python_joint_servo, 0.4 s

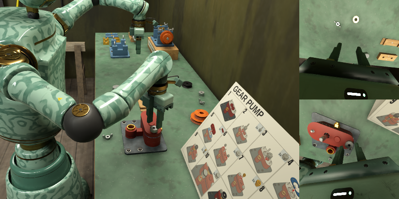R joints 89 44 -70 100 -143 129 147, 514 -227 105, 0 0 -100, 65 -76 0, 33. L joints 139 60 -124 107 140 -103 75, 466 332 162, -1 0 -100, 4 -100 0, 46. Torso joints 272. Base. Camera 438 -941 607, 7 86 -50, 100 -5 4
right.servo_j([1.548, 0.766, -1.221, 1.750, -2.494, 2.257, 2.564])
right.gripper.move(0.033)
left.servo_j([2.426, 1.047, -2.172, 1.876, 2.445, -1.797, 1.313])
left.gripper.move(0.046)
torso.move(0.272)
base.move(0.000, 0.000, 0.000)

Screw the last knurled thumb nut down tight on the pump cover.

right.servo_j([1.699, 0.765, -1.280, 1.723, -2.413, 2.304, 2.269])
right.gripper.move(0.096)
